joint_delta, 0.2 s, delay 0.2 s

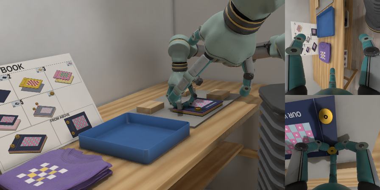R joints 64 58 -57 106 -147 130 152, 464 -355 26, 0 0 -100, 92 39 0, 19, tips 0 -18 131, 15 6 131, -14 11 132. L joints 139 -9 112 116 20 133 33, 405 289 283, 33 -66 -68, -91 -2 -41, 142, tips 0 82 147, 71 -41 147, -71 -41 147. Torso joints 258. Base. Camera 441 946 411, 13 -96 -24, -99 -12 -5

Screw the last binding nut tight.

R477492534501470531651485t500513491i480497487m515483485 B500500500
